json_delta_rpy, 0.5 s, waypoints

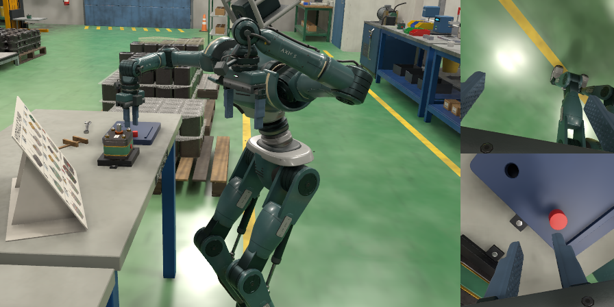R 388 -327 84, 0 0 -100, -87 -49 0, 33. L 350 438 294, 0 1 -100, 12 -99 -1, 110. Base. Camera 970 1476 623, -46 -82 -33, -88 48 3

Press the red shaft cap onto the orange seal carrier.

{"right": {"position": {"x": -19.5, "y": -23.0, "z": -15.2}, "rotation": {"roll": 0.1, "pitch": 0.4, "yaw": 1.6}}, "left": {"position": {"x": 0.1, "y": 0.2, "z": 0.2}}, "base": {"forward": -0.1, "left": 0.0, "turn_left": 0.0}}
